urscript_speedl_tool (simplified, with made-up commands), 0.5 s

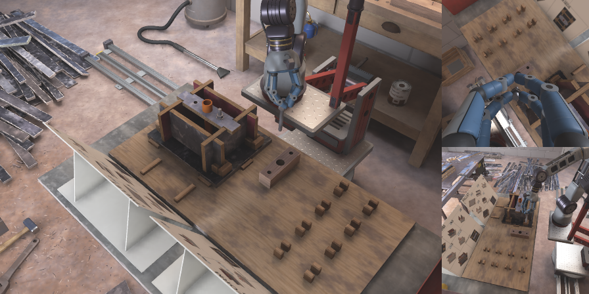R 161 833 960, 10 91 -41, -98 1 -21, 0, tips 18 -8 146, 18 5 146, -18 12 147, -18 -12 147. Camera 1984, -2 73 69, 100 2 0

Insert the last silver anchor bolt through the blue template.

speedl(in_tool([-0.081, 0.167, -0.126, -0.15, 0.00, 0.28]), a=5)
rq_move(255)
set_thumb([0.000, 0.000, 0.000])
set_index([0.000, -0.003, 0.000])
set_middle([0.000, 0.000, 0.000])
set_ring([0.000, 0.000, 0.000])
